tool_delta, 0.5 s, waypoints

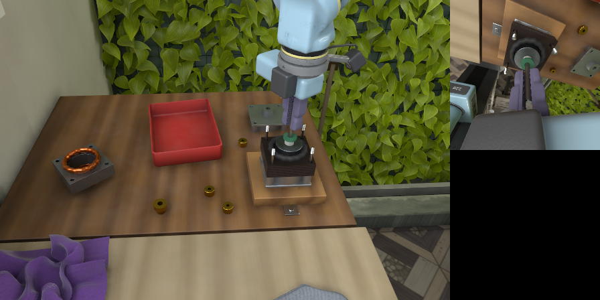R 109 330 478, 0 100 -1, -57 1 82, 7. Camera 463, 0 63 77, 100 -1 0

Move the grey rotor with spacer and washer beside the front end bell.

R467556442500500500493
